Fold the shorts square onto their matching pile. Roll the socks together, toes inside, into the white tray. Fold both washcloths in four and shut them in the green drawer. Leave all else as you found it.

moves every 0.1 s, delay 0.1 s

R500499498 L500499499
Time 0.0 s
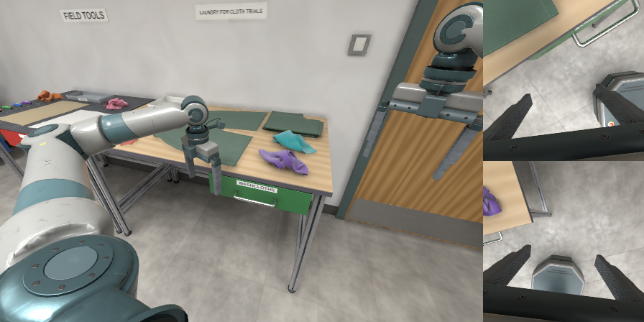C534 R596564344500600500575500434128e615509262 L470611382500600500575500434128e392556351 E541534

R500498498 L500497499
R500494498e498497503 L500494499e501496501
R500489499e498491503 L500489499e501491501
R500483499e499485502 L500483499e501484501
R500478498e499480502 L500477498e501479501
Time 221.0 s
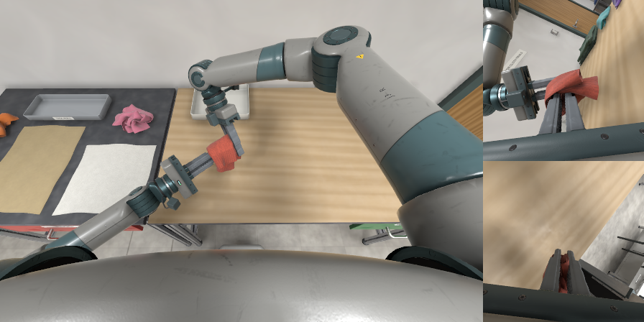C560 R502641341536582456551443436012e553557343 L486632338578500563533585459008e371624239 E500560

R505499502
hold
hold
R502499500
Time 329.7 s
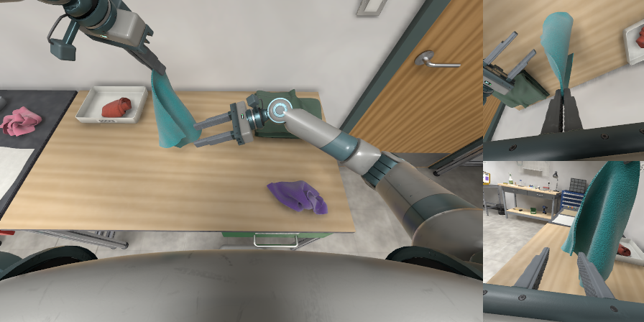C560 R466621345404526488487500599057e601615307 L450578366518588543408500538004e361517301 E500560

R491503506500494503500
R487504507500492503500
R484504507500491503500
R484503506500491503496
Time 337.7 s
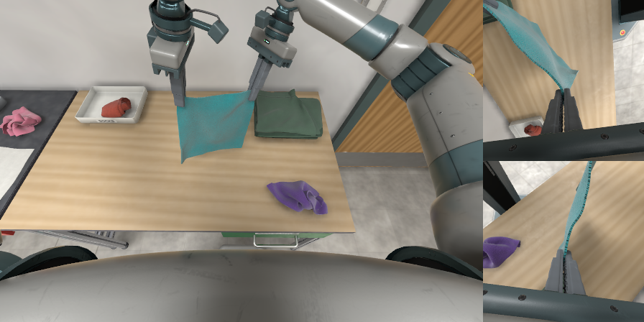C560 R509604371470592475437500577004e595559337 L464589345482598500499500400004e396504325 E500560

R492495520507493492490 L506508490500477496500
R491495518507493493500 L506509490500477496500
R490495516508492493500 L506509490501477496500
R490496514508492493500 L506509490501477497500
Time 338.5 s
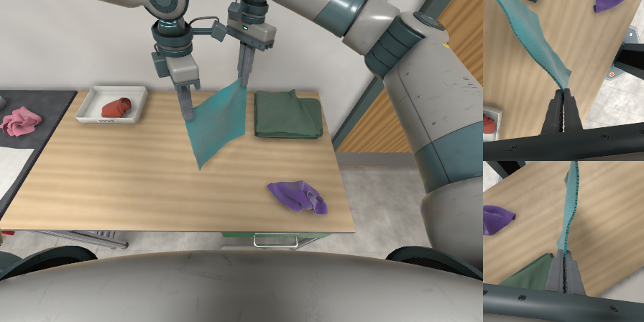C560 R503603382488598486424501565003e578550342 L468596340491599495548500413004e394506324 E500560

R489500505507491495500 L507511490502477497500
R490501504507491496500 L506511490502477497500
R491501503507490496500 L507511491503478497500
R493502501506490497500 L506510491503479498500
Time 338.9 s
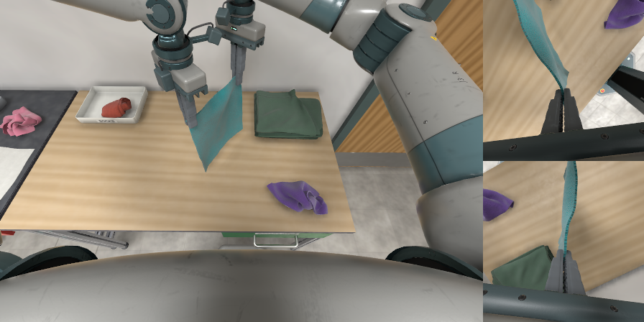C560 R499603385495600493418500557003e572548343 L470600337496600496571500429004e393507324 E500560

R495502499505491497500 L506509492503481498500
R497503498504492498500 L505508492502483498500
R499503498503494498500 L504507494502486499500e501500501
R500503498502495499500 L504506495501489499500
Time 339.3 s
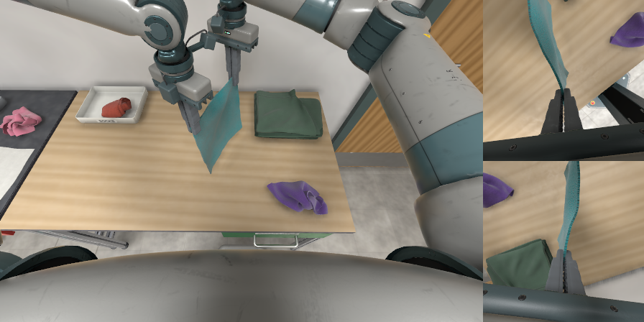C560 R497604385499600498412500548003e570547343 L471604335499600498585500447004e393508325 E500560

R500502498502496499500 L504504496501492499500
R501502498 L503503497501494499500
R501501498501498500500 L501501497501496500500
L501500498
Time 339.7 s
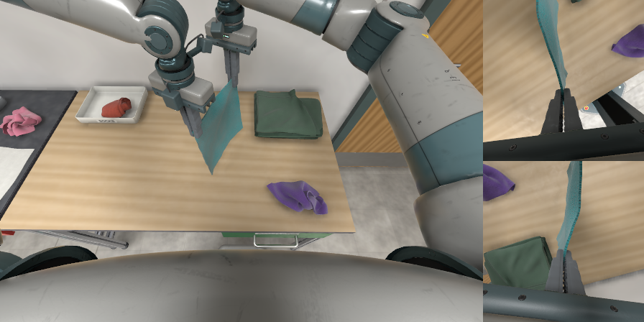C560 R497605385500600500410500544003e570548343 L472605334500600500589500455004e393507325 E500560

hold
hold
hold
hold
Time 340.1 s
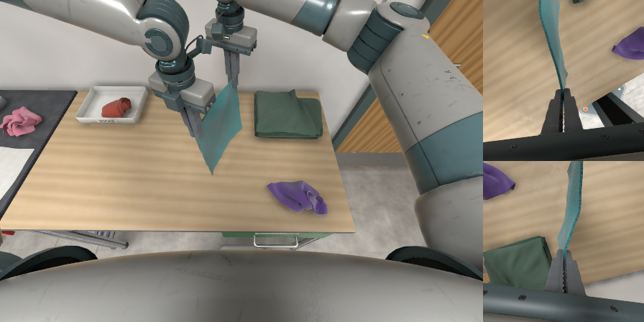C560 R497606385500600500410500544003e570548343 L472605334500600500590500456004e394507325 E500560

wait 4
B500500501
B496504508
B489510522
B482516538
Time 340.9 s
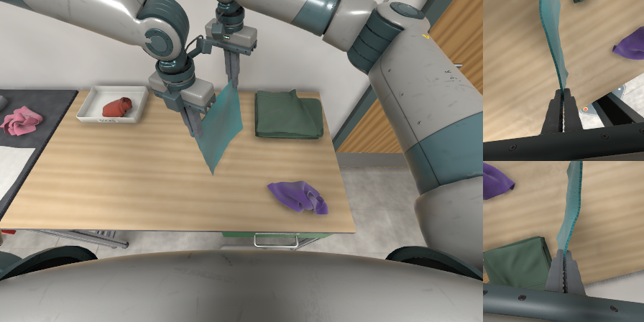C561 R496606384499600500410500544003e569548342 L472605333499600500590501456004e392507324 E500560

B476521551
B470525561
B467527567
B466528569
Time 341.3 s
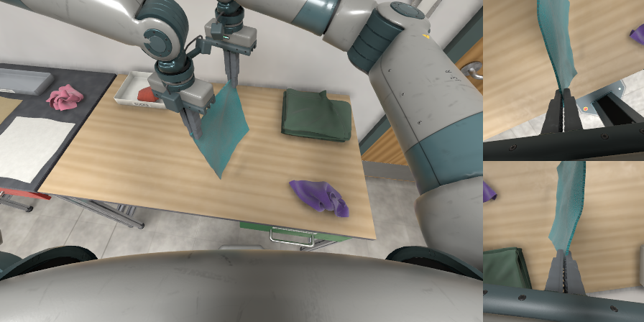C560 R496606384500600500410500544003e566548342 L472605333500600500590500456004e389507319 E500560

B468527567
B471524560
B476520550
B483515538
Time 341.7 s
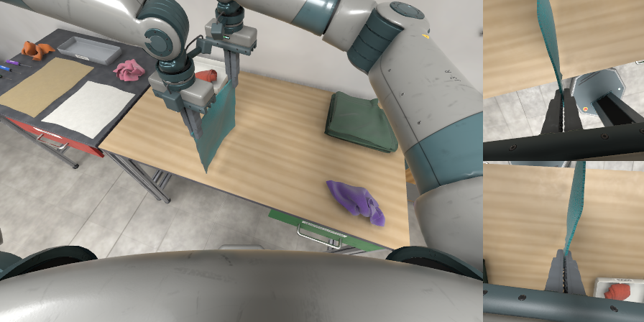C560 R497605385501600500410501544003e569548344 L473605334500600500590500456004e393507323 E500560

B490509523
hold
hold
hold
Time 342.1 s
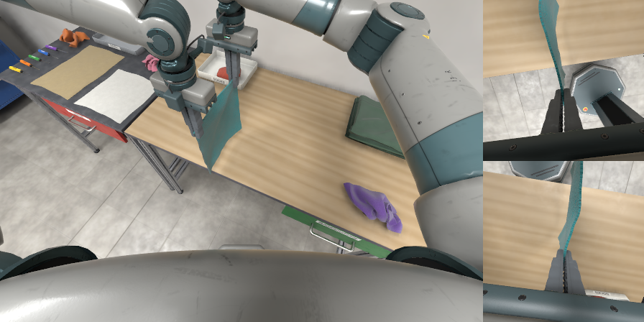C560 R498606385501600500410500544003e572548344 L473605334500600500590500456004e395507326 E500560

hold
hold
hold
L500499498
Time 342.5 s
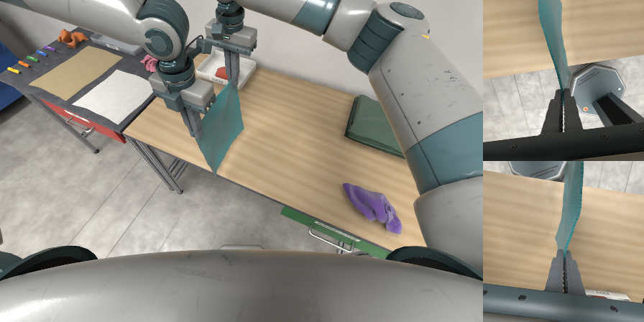C560 R497605385500600500410500544003e571548343 L472605334500600500590500456004e394507325 E500560

hold
hold
hold
hold
